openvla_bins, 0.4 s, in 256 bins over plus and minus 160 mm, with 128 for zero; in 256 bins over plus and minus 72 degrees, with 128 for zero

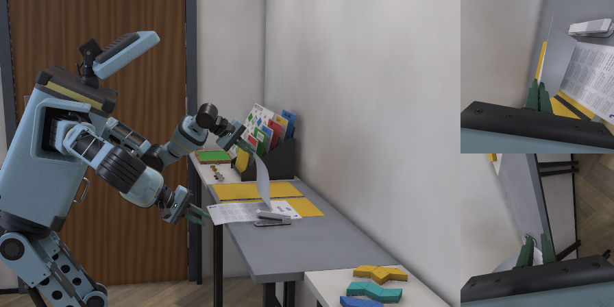R -83 205 1720, 84 47 26, -51 85 10, 16. L 75 -9 1992, 76 59 28, -63 77 6, 2. Base. Camera 641, 1 -98 -21

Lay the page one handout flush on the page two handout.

128 128 128 128 128 128 36 86 187 133 130 130 119 8 128 128 128
